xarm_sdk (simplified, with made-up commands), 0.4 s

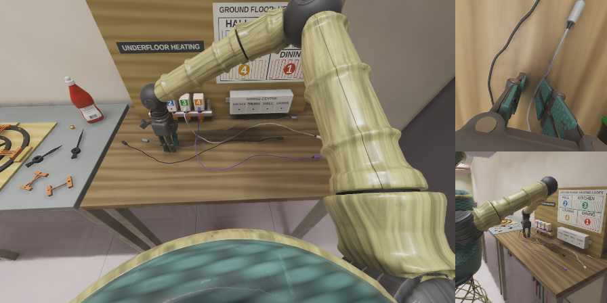R 693 105 24, 0 0 -100, 94 -33 0, 30. Base. Head -12 49. Camera 126 -17 595, 64 -14 -76, -22 -98 0
arm.set_servo_cartesian([692.8, 104.7, 24.5, 180.0, 0.2, 70.5])
arm.set_gripper_position(225)
base.move(0.0, 0.0, 0.0)
head.move(-12.4, 49.3)

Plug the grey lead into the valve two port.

arm.set_servo_cartesian([715.9, 143.1, 55.6, 180.1, 0.1, 63.6])
arm.set_gripper_position(379)
head.move(-12.3, 49.3)
